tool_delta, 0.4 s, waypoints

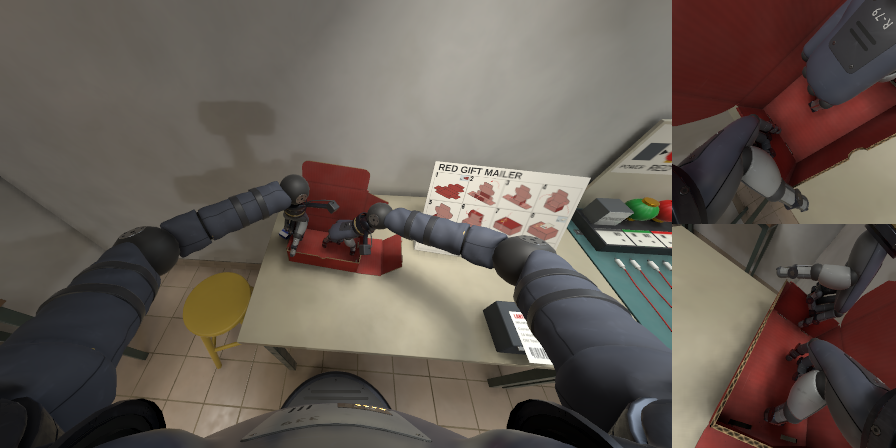R 10 641 427, -3 100 3, -96 -4 27, 55, tips 15 2 125, 14 99 124, 7 44 75, -10 40 66, -22 39 60. L -124 587 408, -22 84 -50, -5 -52 -85, 72, tips 15 13 123, 15 -106 124, 6 -44 74, -10 -41 67, -21 -39 60. Base. Head 0 50. Camera 1443, 0 77 64, 100 0 0

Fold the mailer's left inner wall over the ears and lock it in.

R504487531514502500485t500501500i503475502m500500500r500500499l500500500 L500495491517499497498t500500500i500501500m506504496r497502497l500500499 B500500500 E500500
